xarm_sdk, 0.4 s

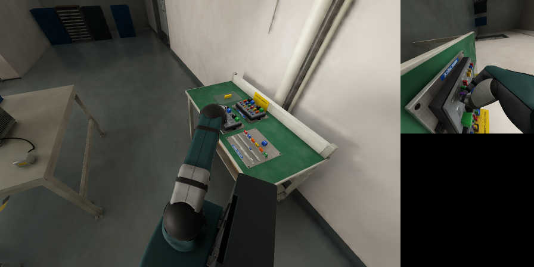R 113 -767 869, -43 -51 -75, 69 -72 9, 0, tips 15 40 124, 16 54 126, 7 45 63. Base. Head -68 46. Camera -30 98 1618, 26 -64 -72, -93 -38 0
arm.set_servo_cartesian([113.2, -766.6, 869.0, 173.0, 40.9, 39.3])
arm.set_gripper_position(0)
arm.move_thumb(15.0, 40.0, 123.5)
arm.move_index(16.2, 54.3, 125.5)
arm.move_middle(6.7, 45.0, 63.0)
base.move(0.0, 0.0, 0.0)
head.move(-67.9, 46.1)

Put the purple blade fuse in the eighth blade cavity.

arm.set_servo_cartesian([111.1, -764.9, 860.8, 173.5, 40.9, 39.7])
arm.move_thumb(19.0, 59.5, 114.6)
arm.move_index(20.2, 33.5, 115.7)
arm.move_middle(6.7, 45.1, 63.1)
base.move(-0.1, 0.0, 0.0)
head.move(-67.7, 46.0)
